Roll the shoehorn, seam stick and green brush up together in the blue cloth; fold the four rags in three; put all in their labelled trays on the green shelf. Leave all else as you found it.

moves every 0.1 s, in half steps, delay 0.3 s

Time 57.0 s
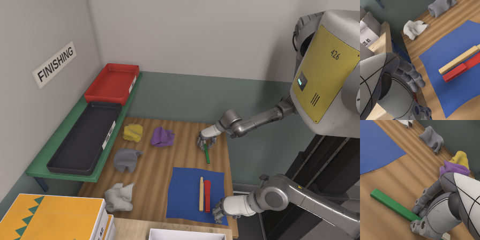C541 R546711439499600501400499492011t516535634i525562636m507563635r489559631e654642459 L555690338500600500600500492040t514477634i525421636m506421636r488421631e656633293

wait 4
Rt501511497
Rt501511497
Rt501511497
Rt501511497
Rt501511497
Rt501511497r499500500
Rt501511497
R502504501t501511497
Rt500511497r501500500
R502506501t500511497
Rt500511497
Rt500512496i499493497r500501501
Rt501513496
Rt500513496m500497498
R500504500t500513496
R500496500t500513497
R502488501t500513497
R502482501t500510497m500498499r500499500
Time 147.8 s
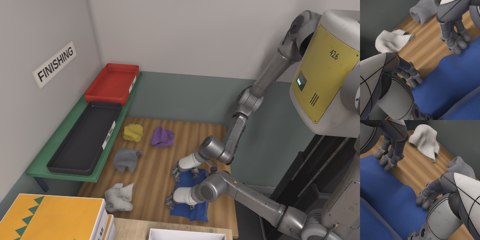C541 R518710389503600500400503492056t513514634i525587636m507586636r489587632e595643459 L513711357503600500597497476060t512487634i525411635m507411636r489411631e610646306

hold
hold
R502502501500500500500m500501500 Li501500500
hold
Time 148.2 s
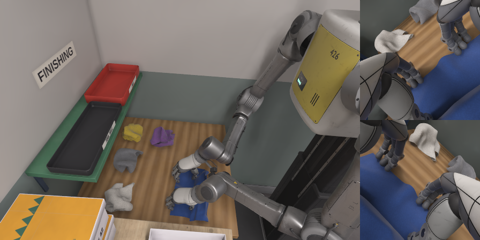C541 R518711389503600500400503492056t513514634i525586636m507586635r489587632e596643459 L513711357502600500597498476060t512487634i525411635m507411635r489411631e610646306

Lm499500500
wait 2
R504500501t500499500i500502500m500503500r500502500 L504502498t500501500i500499500m500498500r500498500
R507500501t499496500i500506500m500507500r500505500 L507502498t499505500i500495500m500494500r500495500
R509502502i500507500m500508500 L508502499i500494500m500493501
R509502502t500499500i500504500m500504501r500501500 L508502499t500501500i500497500m500496501r500499500
R509500502t500497500i500505500m500505501r500502500 L508502499t500502500i500495500m500495501r500498500
